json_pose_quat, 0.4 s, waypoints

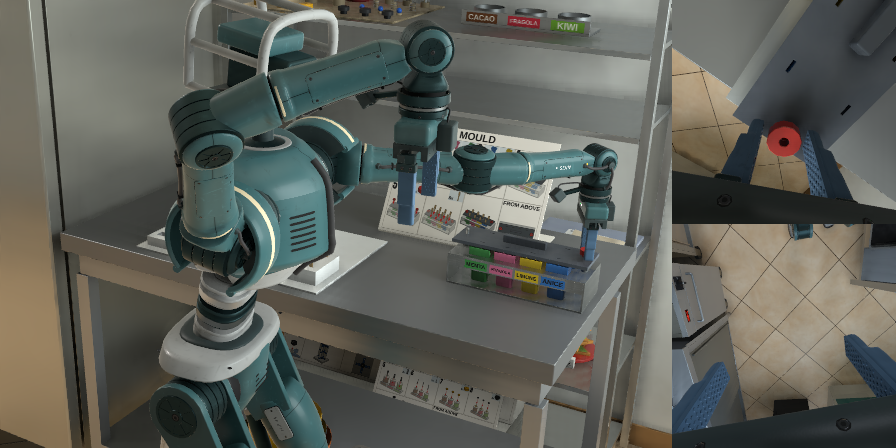R 387 -294 492, 0 0 -100, 0 100 0, 110. L 569 532 123, 0 -1 -100, -25 97 -1, 39. Base. Camera 680 -1477 930, -30 88 -36, 94 33 2
{"right": {"position": [0.387, -0.294, 0.492], "rotation": [0.000, 0.000, -1.000, -0.001], "gripper": 0.110}, "left": {"position": [0.569, 0.532, 0.123], "rotation": [0.001, 0.126, -0.992, 0.003], "gripper": 0.039}, "base": [0.000, 0.000, 0.000]}

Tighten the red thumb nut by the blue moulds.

{"left": {"position": [0.569, 0.533, 0.123], "rotation": [0.003, 0.166, -0.986, 0.000], "gripper": 0.023}}
